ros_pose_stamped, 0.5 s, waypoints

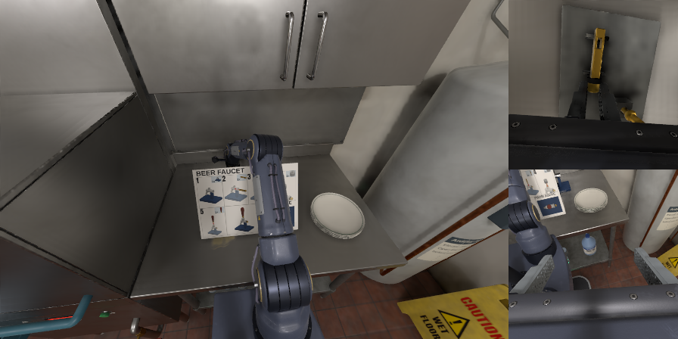R 279 -170 425, 17 81 -56, 98 -20 0, 110. L -95 780 31, -23 19 -96, 8 98 17, 15. Base. Head 84 42. Camera -21 85 706, 8 74 -67, 99 -10 0
right_pose: {position: {x: 0.2795, y: -0.1703, z: 0.4247}, orientation: {x: -0.684, y: -0.558, z: -0.363, w: 0.297}}
right_gripper: {position: 0.1100}
left_pose: {position: {x: -0.0949, y: 0.7805, z: 0.0307}, orientation: {x: -0.030, y: -0.988, z: -0.090, w: 0.118}}
left_gripper: {position: 0.0148}
base: {forward: 0.0000, left: 0.0000, turn_left: 0.000}
head: {pan: 1.467, tilt: 0.732}

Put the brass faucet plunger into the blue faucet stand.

right_pose: {position: {x: 0.2801, y: -0.1702, z: 0.4246}, orientation: {x: -0.684, y: -0.558, z: -0.363, w: 0.297}}
left_pose: {position: {x: -0.0872, y: 0.7796, z: 0.0724}, orientation: {x: -0.036, y: -0.989, z: -0.088, w: 0.116}}
left_gripper: {position: 0.0000}
base: {forward: 0.0000, left: 0.0001, turn_left: 0.001}
head: {pan: 1.459, tilt: 0.732}
